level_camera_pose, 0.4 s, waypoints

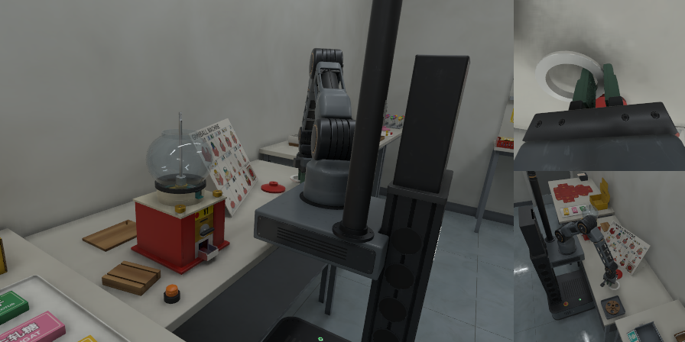R 218 423 1324, 0 100 -1, 19 -1 -98, 15. Base. Camera 464, 2 29 96, 100 -5 0
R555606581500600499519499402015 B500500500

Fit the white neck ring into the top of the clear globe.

R542578562500600499519499402000
